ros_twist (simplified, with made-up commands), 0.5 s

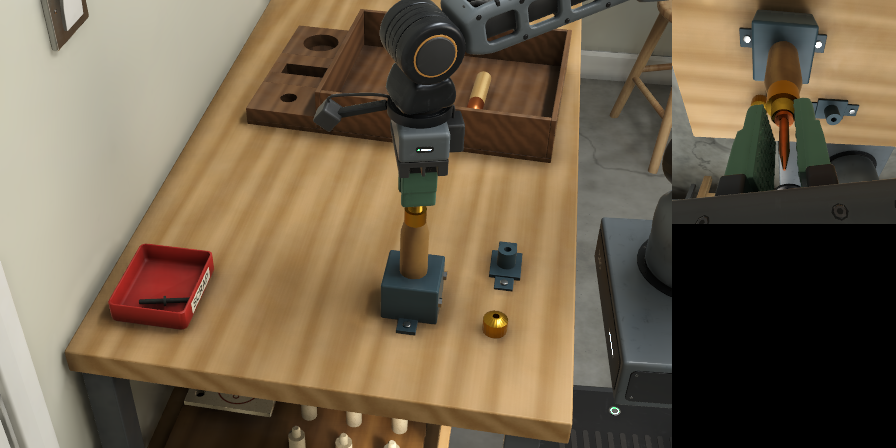R 447 181 179, 0 -1 -100, 18 -98 0, 18. Base. Camera 418 1068 835, 11 -77 -62, -99 -12 -2

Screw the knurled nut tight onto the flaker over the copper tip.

twist: {linear: {x: 0.000, y: 0.000, z: 0.039}, angular: {x: 0.00, y: 0.00, z: 0.00}}
gripper: {position: 0.049}
cmd_vel: {linear: {x: 0.000, y: 0.000}, angular: {z: 0.000}}
